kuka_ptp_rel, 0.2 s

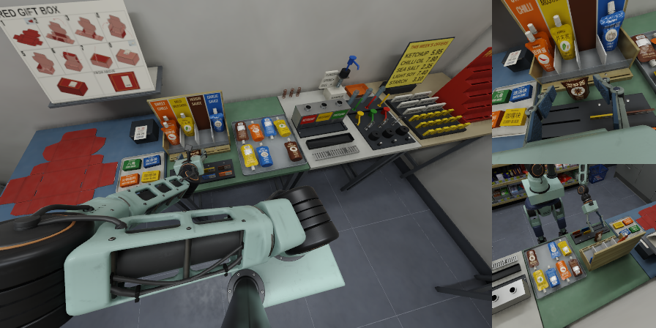R joints -96 61 -44 133 31 -28 -137, 444 279 122, 81 6 -59, 8 -100 0, 89. Torso joints 437. Base. Camera -15 121 757, 49 -10 -87, -20 -98 0

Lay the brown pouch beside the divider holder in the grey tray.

PTP_REL {A1 2.85, A2 3.76, A3 2.04, A4 -2.73, A5 -0.43, A6 -1.59, A7 1.64}
